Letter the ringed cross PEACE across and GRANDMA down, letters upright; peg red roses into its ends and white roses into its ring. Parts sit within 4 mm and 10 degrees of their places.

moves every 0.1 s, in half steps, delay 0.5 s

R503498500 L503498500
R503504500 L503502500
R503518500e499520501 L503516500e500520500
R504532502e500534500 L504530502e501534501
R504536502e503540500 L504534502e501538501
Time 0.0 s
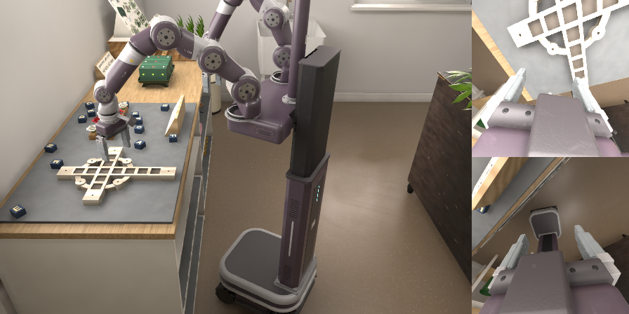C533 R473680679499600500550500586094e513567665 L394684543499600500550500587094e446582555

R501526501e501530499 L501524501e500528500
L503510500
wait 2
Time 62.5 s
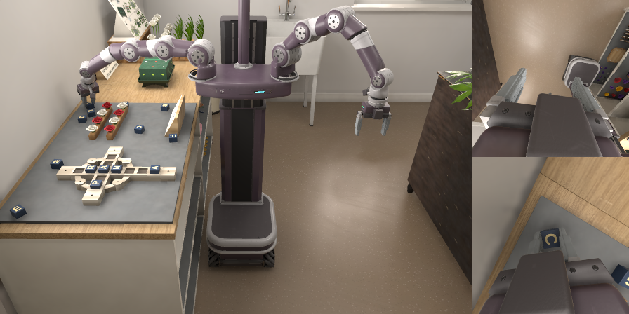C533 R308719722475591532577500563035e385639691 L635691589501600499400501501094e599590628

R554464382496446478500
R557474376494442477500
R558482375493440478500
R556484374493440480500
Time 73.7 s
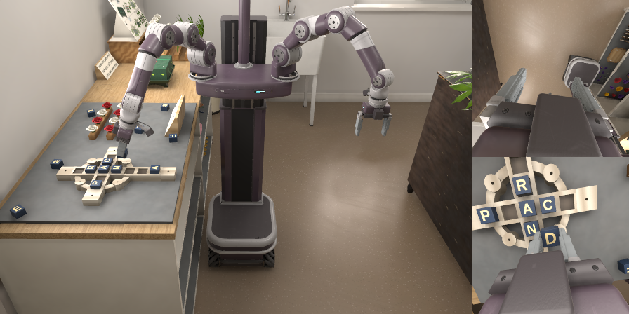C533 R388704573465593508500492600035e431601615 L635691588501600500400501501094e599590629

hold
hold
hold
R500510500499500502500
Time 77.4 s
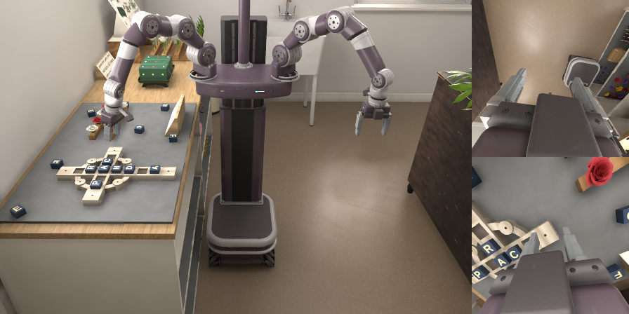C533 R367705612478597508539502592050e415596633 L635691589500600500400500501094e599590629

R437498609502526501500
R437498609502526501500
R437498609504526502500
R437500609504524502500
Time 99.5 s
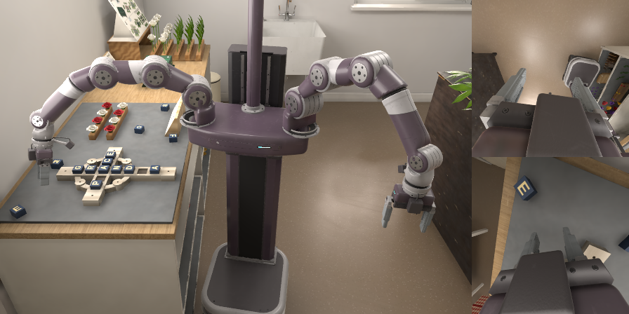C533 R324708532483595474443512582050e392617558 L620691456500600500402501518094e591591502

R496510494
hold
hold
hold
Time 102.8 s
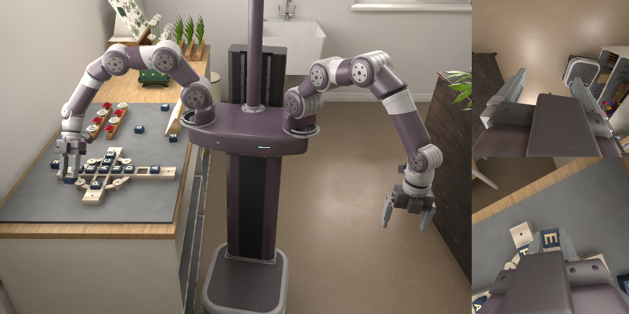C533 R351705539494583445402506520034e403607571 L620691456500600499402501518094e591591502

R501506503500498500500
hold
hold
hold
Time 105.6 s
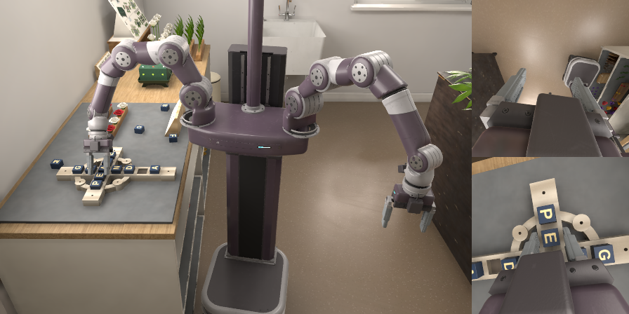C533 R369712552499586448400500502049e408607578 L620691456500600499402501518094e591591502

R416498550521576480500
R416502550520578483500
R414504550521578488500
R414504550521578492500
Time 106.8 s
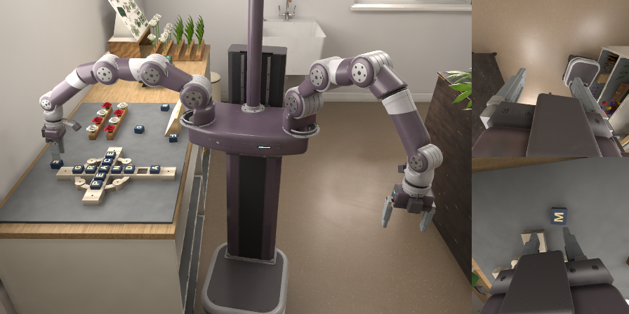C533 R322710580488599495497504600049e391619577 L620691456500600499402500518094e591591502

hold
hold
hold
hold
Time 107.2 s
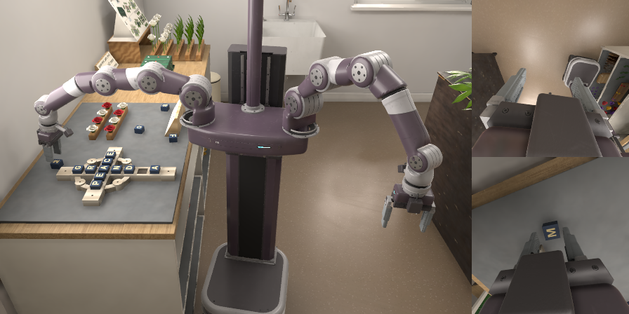C533 R316714583486599502515500599049e388630577 L619691456500600499402501518094e591591502

hold
R504496499
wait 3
R502512501500496500500
R504526501500494500500
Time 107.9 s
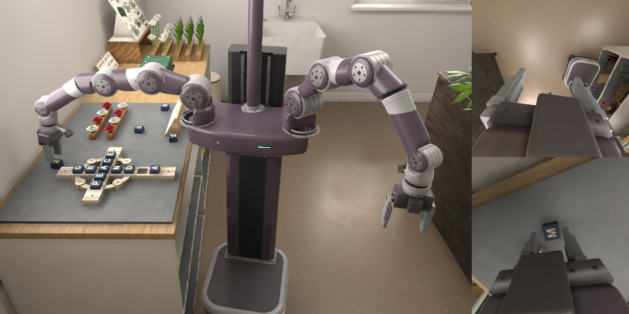C533 R316714583487599502515500599049e387630577 L620691456500600499402501518094e591591502

R503532503
R503528503500498500500
R502516501
R502506501499500502460
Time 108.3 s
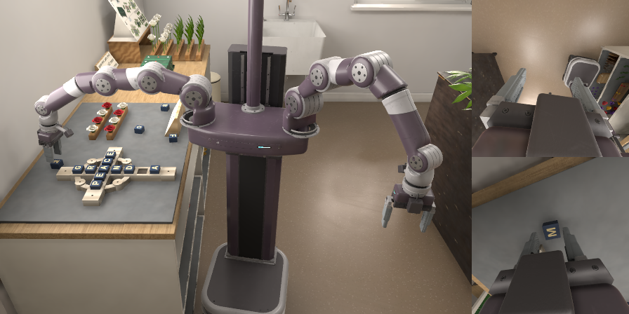C533 R316714583487599502515500599049e388630577 L620691456500600499402501518094e591591502

R502500501499500502460
R502498501500500500460
R502498501500500500490
R502496501500500500490
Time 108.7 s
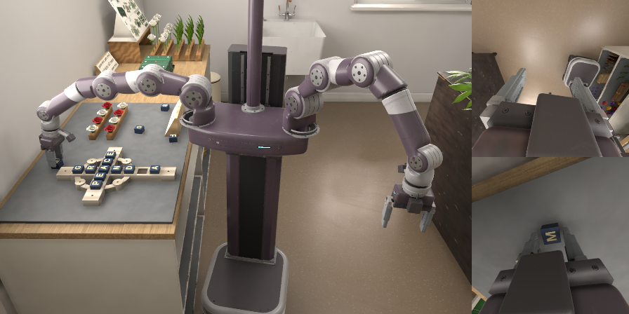C533 R317720583487599502512500599049e387635577 L619691456500600499402501518094e591591502

R502496501500500500490
R502492501
R505472497500502500500
R513450494500504500500
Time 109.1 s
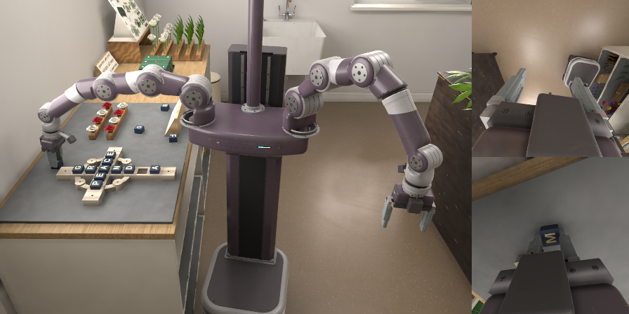C533 R317721583486599501512500599035e387635577 L620691456500600499402501518094e591591502

R530436478501512498500
R550434462501520496500
R571440445501530496500
R588452432500538494500
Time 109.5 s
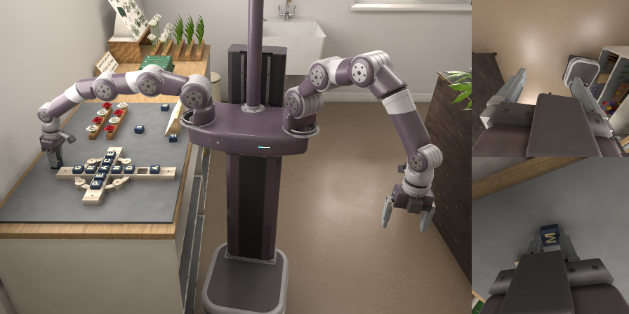C533 R317721583486599502512500599035e387635577 L619691456500600499402501518094e591591502

R598464427500542494500
R601474422502544494500
R601482422502544494500
R601488422504544495500
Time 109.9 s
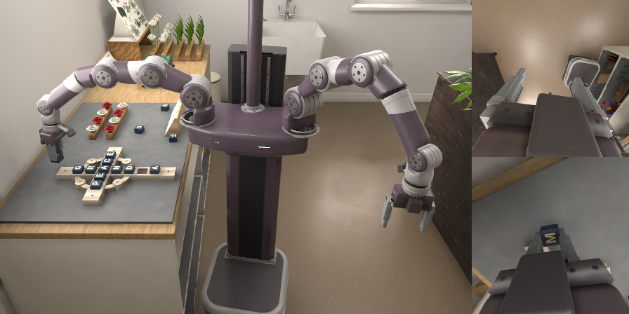C533 R322709579487599503520499598035e391619574 L619691456501600499402501518094e591591502

R601492422504546495500
R602496420504546495500
R602498420503544497500
R601498422505544497500
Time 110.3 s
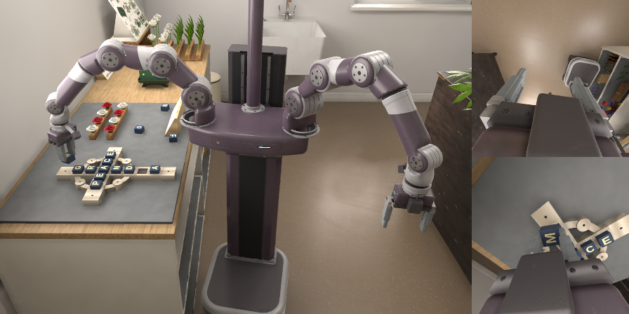C533 R341701563491599507548498588035e401601564 L620691456501600499402501518094e591591502

R601500422505546497500
R601502422507546498500
R600504421507544498500
R599504423506544500500
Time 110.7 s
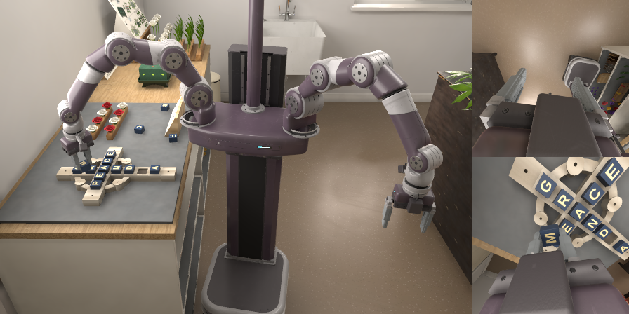C533 R362700545496599512574495567035e411593553 L620691456501600499402501518094e591591502

R594506426506542500500
R588510432506540500500
R568516447506532500500
R549518461504522501500
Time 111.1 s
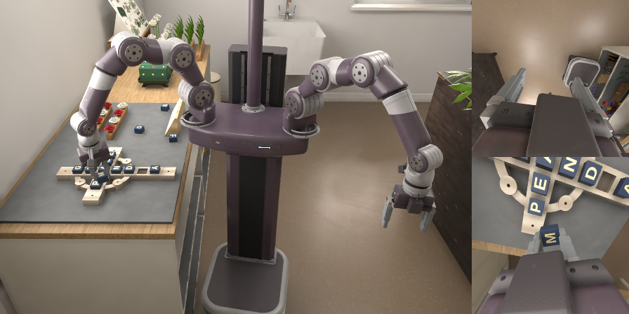C533 R384700528501599517592492539035e421590542 L620691456500600499402501518094e591591502

R526512479500512500500
hold
hold
hold
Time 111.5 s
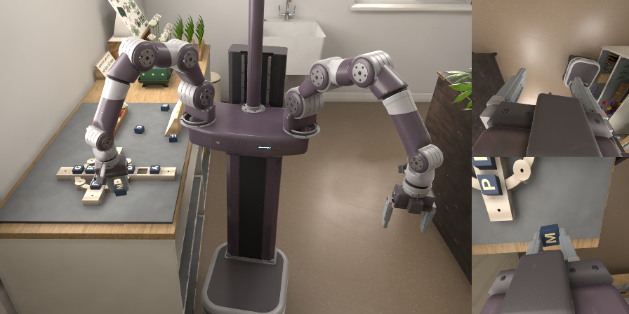C533 R403701512506598521599492510035e429591532 L620691456500600499402501518094e591591502

hold
hold
hold
R497500501
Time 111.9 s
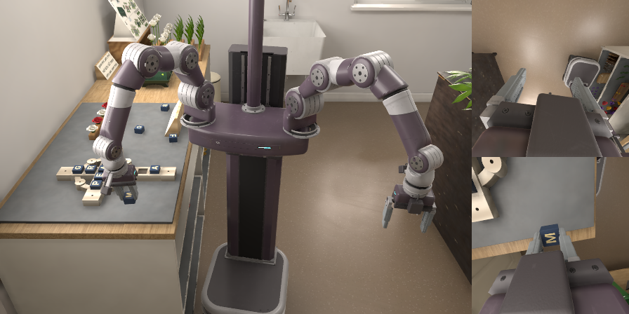C533 R410704506508597522600492499035e432593527 L620691455500600500402500519094e591591502

hold
hold
hold
B497499500
B488498500
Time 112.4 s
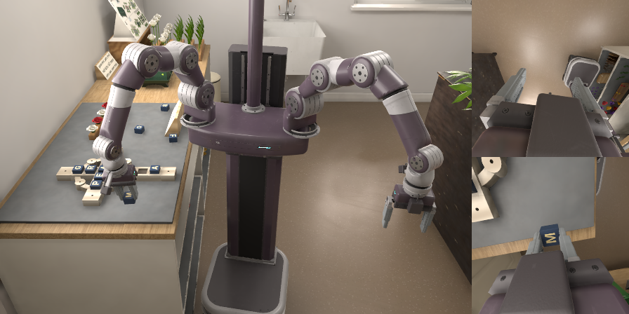C533 R410704506508597522600492499035e431593527 L620691456500600500402500518094e591591502

B476496500
B463494500
B453491500
B444490500
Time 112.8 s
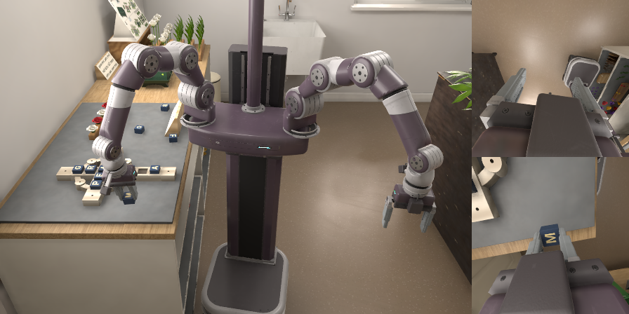C533 R410704506508597522600492499035e431594527 L620691456500600500402500518094e591591502

B440489500
R498500499 B438489500
B438488501
B440489501
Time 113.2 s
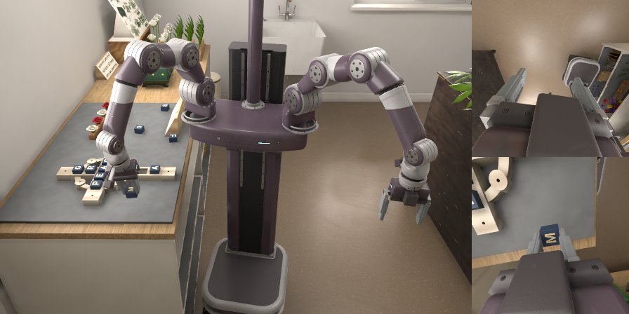C533 R410704518508597522600492499035e432593537 L620691467500600500402500518094e591591512

B446490500
B455492500
B466494500
B479496500
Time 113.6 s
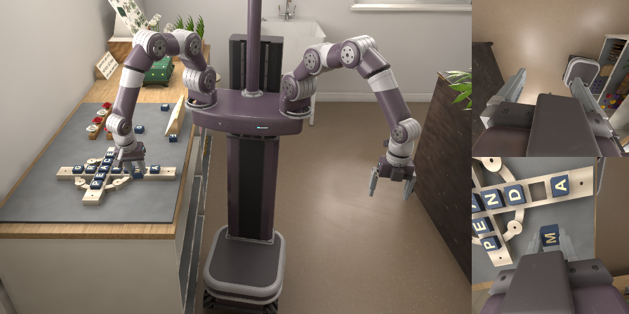C533 R410704545508597522600492499035e432594562 L620691494500600499402500518094e591591537

B491499500
hold
hold
hold
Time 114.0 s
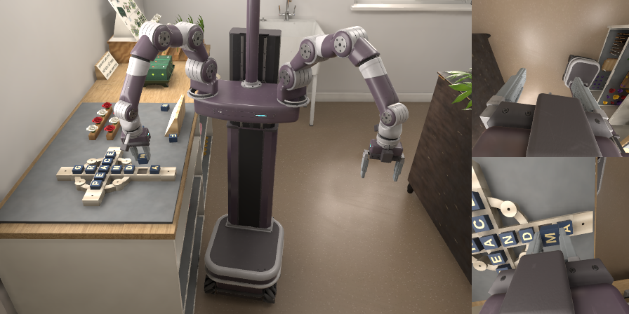C533 R410704567508597521600492500035e432594585 L621691517500600499402501518094e591591560

hold
hold
R489498494
R483502482
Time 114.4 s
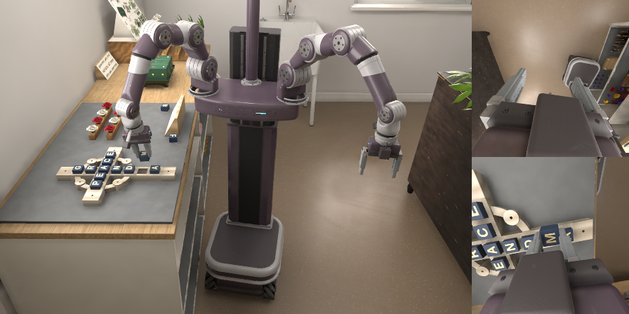C533 R411704570508597522600492500035e432594591 L621691520500600499402500518094e592591566

R485516482
R492526491
R496522499
R499512502
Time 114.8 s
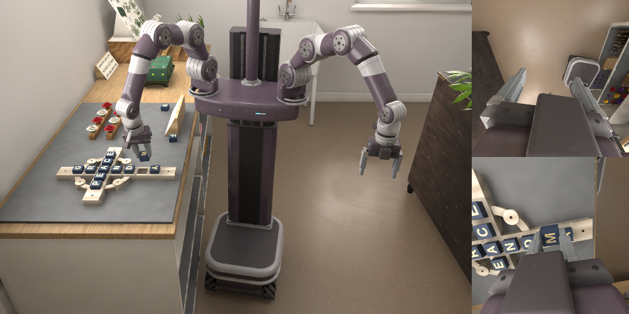C533 R410704570508597522600492499035e432594591 L621691520500600499402500518094e592591566

hold
hold
hold
R500508494
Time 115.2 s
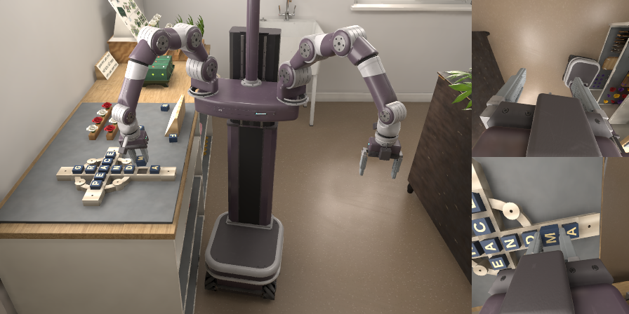C533 R408708567508597522600492499035e430598588 L621691520500600500402500518094e592591566

R502516488497502501500
R501516490
R501514498
R499512502
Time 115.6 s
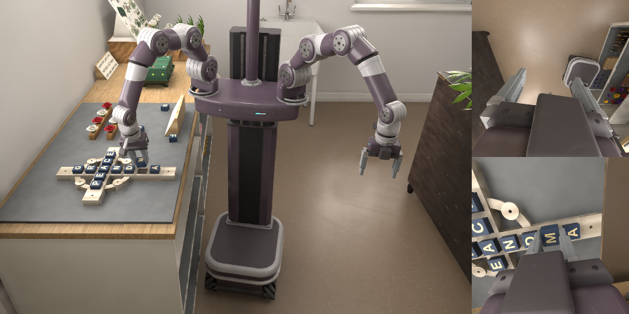C533 R408709567508597522600492499035e429599588 L621691520500600499402500518094e592591566

R499510502
R496508499
R494508498497500501500
R497512501491500510500
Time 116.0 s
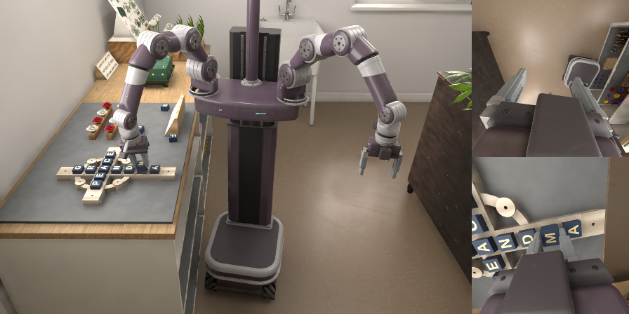C533 R408712564508597521600493499035e429601586 L621691520500600500402500518094e592591566

R503516505484500516500
R503510505487500513500
hold
hold
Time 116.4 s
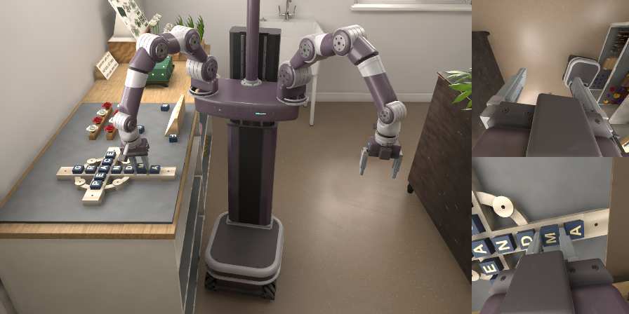C533 R408715564508598521600493499035e429603585 L621691520500600499402500518094e592591566

hold
R501502504500500500510
R501502504500500500505
hold
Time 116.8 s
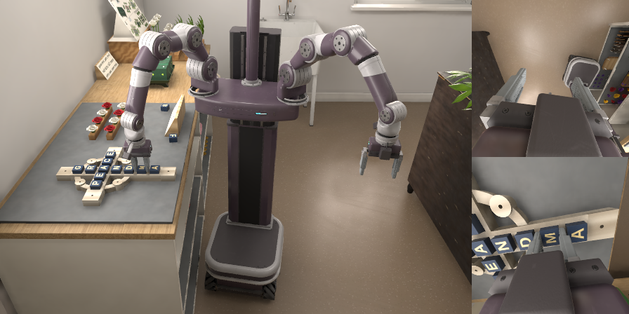C533 R408717564499599512600501499035e430602587 L621691520500600499402500518094e592591566

hold
R499486502
R499466502
R496452513500498500500
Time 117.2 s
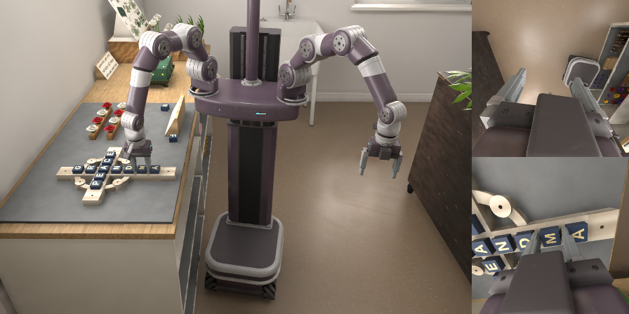C533 R408717564499599512600501499044e431602587 L621691520500600500402500518094e592591566

R487452534502496501500
R474460561504494499516
R462468589506492500500
R455476605508490503500
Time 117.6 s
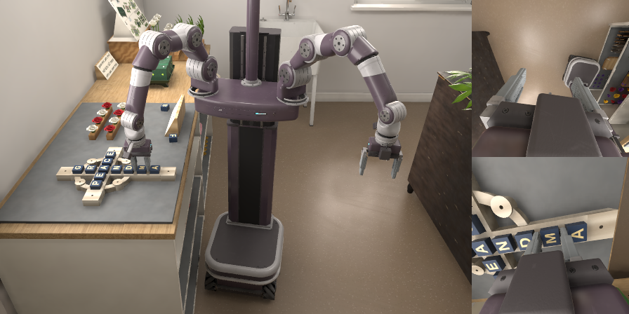C533 R408716565499599513600501499040e431601587 L621691520500600500402500518094e592591566

R452482613509490503500
R451488617510490501500
R453492617510490501500
R450494618509488503500
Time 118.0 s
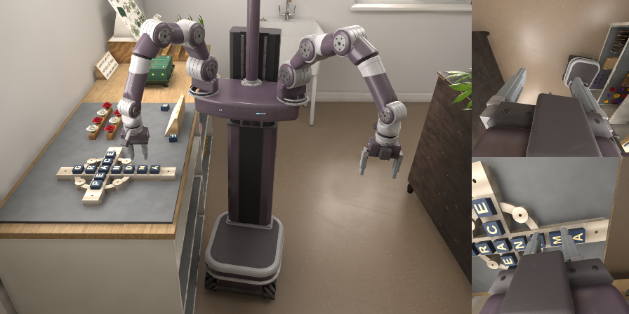C533 R404706574498599514600501502055e431593594 L621691520500600500402500518094e592591566

R449494616509488503500
R450496618511490504500
R450498618511490504500
R450498618510488501500
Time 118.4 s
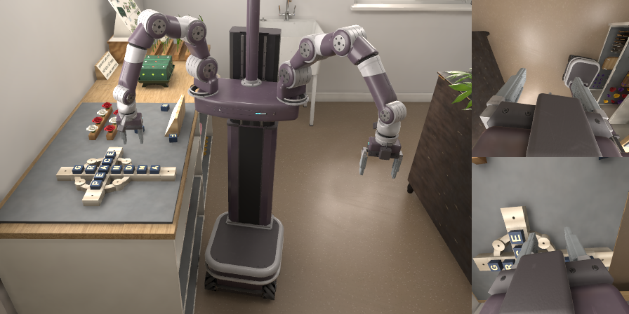C533 R394703598496598519599502510056e427588606 L621691520500600499402500518094e592591566

R450498618510488501500
R448500618512490502500
R448500618511490504500
R449500616509488503500
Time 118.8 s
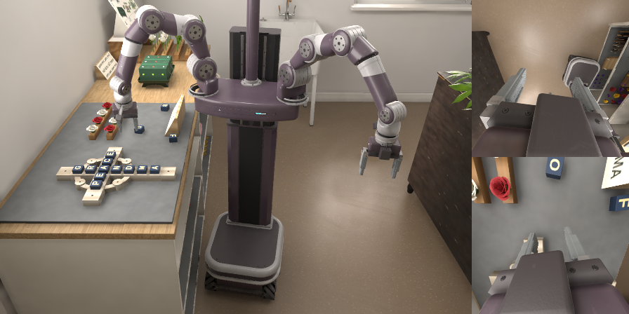C533 R383702622492597525598503518056e422587618 L621691520500600500402500518094e592591566

R449500616510490501500
R451500617510490501500
R453502611510490501500
R459504594510492501500
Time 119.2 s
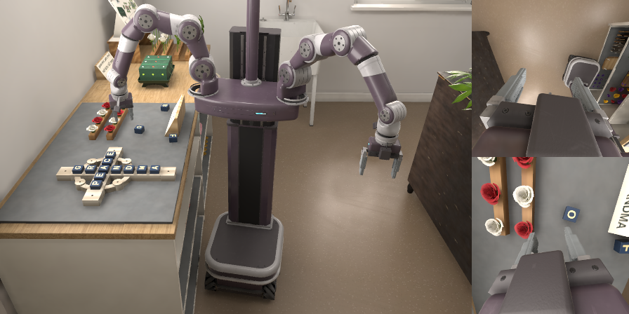C533 R373702647490595531597502526056e417589630 L621691520500600500402500518094e592591566

R467506575508494503500
R477506549506496502500
R491508522
R497506503
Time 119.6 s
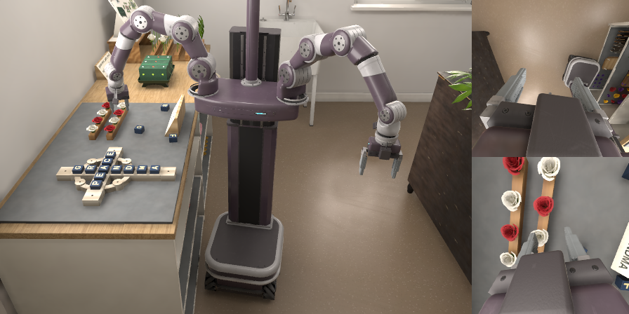C533 R363702672487593535594501533056e412593643 L621691520500600499402500518094e592591566

R500502500
hold
hold
hold
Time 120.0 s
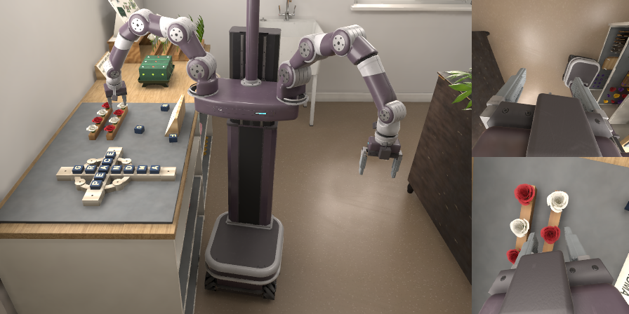C533 R357704685485591539593499537056e408598651 L621691520500600499402500518094e592591566

hold
hold
R503500499
hold
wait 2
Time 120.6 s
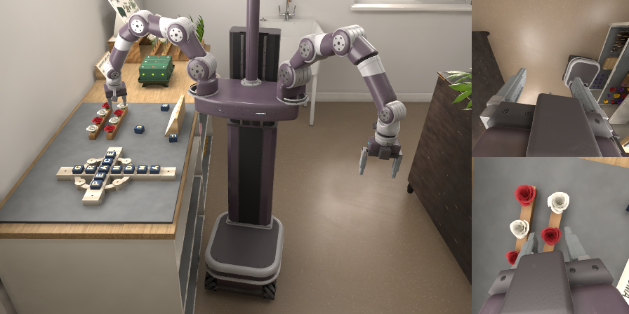C533 R357704685485591539593500537056e408599651 L621691520500600499402501518094e592591566

R499518502
R499538504
R499548504
R499546502500498500497
R502530501500498500496
R502510501
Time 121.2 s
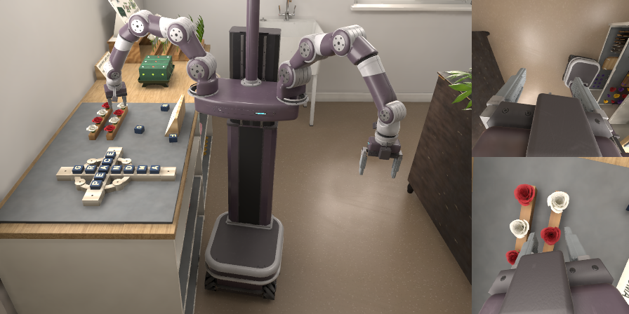C533 R357705685485591539593500537056e408599651 L621691520500600499402500518094e592591566

R502500501499500502497
hold
hold
R500500500500500500497
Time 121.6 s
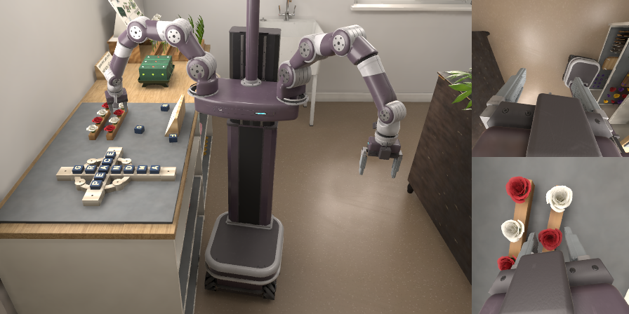C533 R357714686485591539593499537056e405606652 L621691520500600499402500518094e592591566

hold
R502498501500500500497
hold
hold
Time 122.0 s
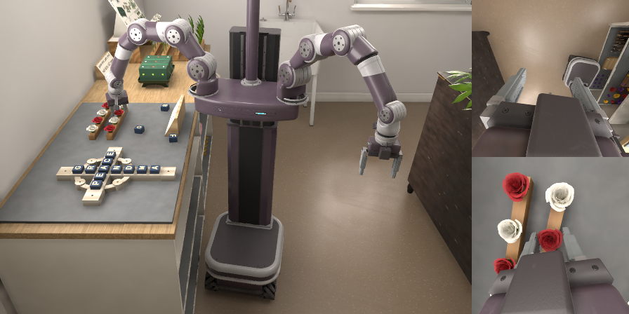C533 R357715686484591539593500537049e405608652 L621691520500600499402500518094e592591566

R500500500500500500497
hold
hold
hold
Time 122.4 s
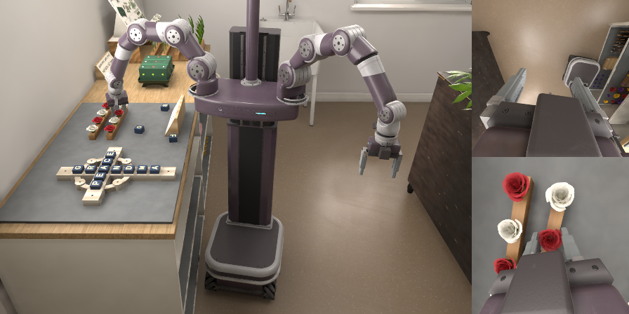C533 R357716686484591539593500537043e405608652 L621691520500600499402501518094e592591566

R502482501
R501464503500500500497
R499450502500500500496
R501444498
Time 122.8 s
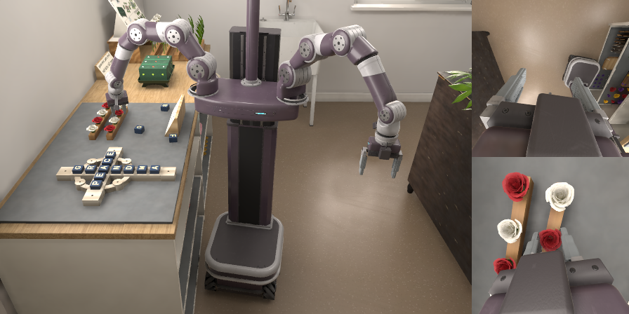C533 R357716686485591539593500537041e405608652 L621691520500600499402500518094e592591566

R503444484
R509450467
R512462439
R517474411
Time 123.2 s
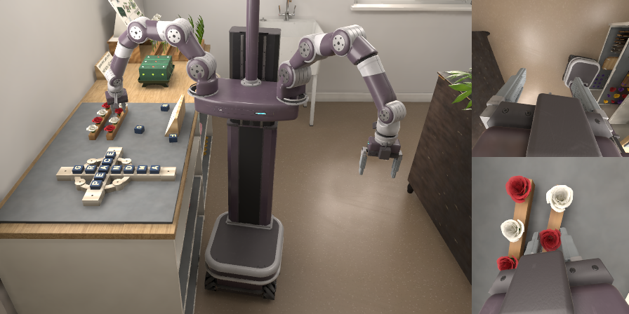C533 R357712686484591539593500537039e406605652 L621691520500600499402501518094e592591566

R519486392
R521496385e509486434
R521500380501500498500e505490432
R521500380e507496433
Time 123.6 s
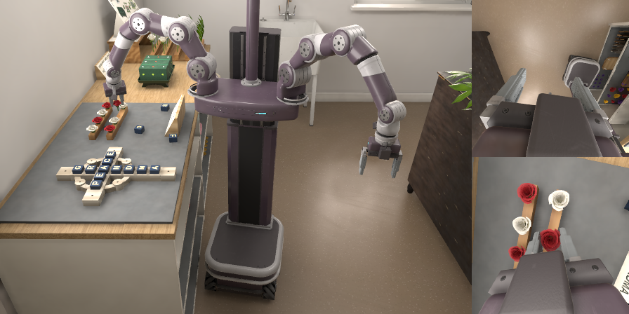C533 R357701682484591539593500537037e410596649 L621691520500600499402501518094e592591566

R522504381e511502434
R522504381e511504434
R521504380e509508434
R521508380e507512433
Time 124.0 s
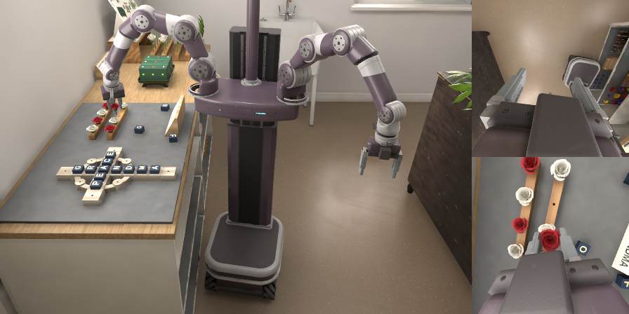C533 R361697661484591539593500537037e413591637 L621691520500600499402501518094e592591566

R521514387e505520434
R519520399e503524440
R514528425500498500500e499526451
R507532452e493526464
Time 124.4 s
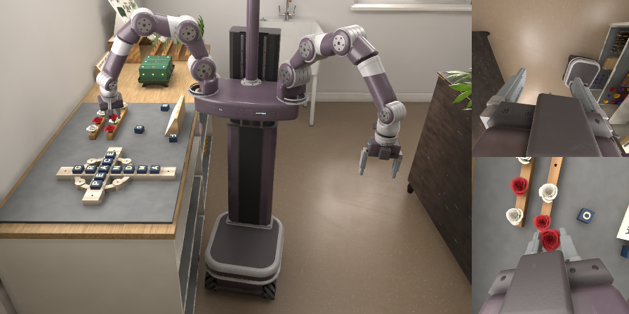C533 R365697635484590540593500537037e416591622 L621691520500600499402501518094e592591566

R504526476
R503514492
hold
R501502503
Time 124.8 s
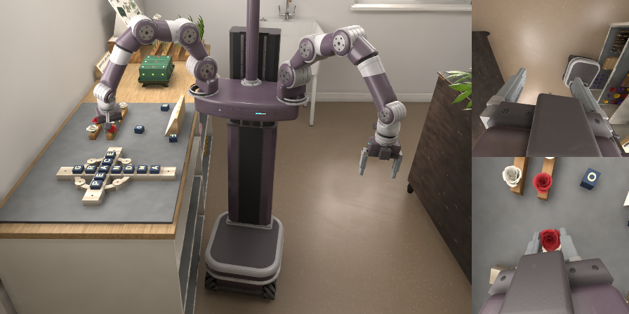C533 R369700611485590540593499537037e417595609 L621691520500600500402501518094e592591566

hold
hold
R499498502
hold
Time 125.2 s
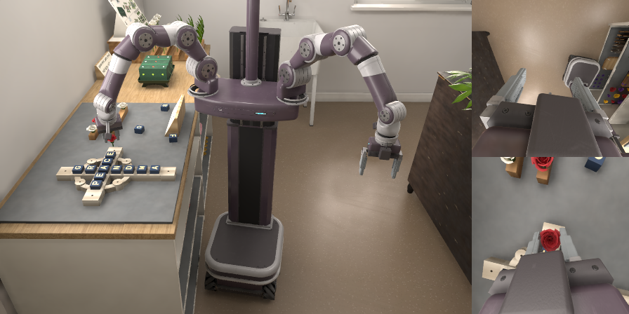C533 R370705604484590540592499538037e416599603 L621691520500600499402501518094e592591566

hold
R501498504
hold
hold
R499498502
